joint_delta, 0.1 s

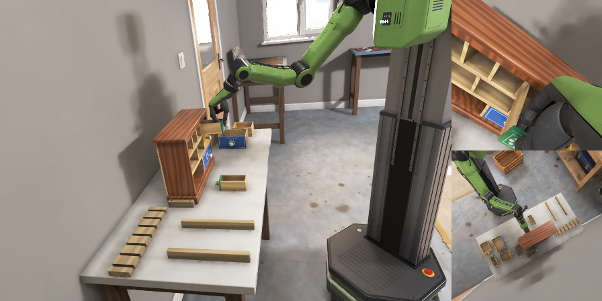R joints 28 23 80 -82 37, 594 -388 249, -5 3 -100, 73 -68 -5, 2, tips 15 35 125, 24 52 125, 8 53 125, -10 41 58. Torso joints 883. Base. Camera 1130 655 663, -42 -81 -42, -86 50 -11

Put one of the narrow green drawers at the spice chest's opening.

R501501490515501498t504526489i497490496m498488494r500500500 B500500500
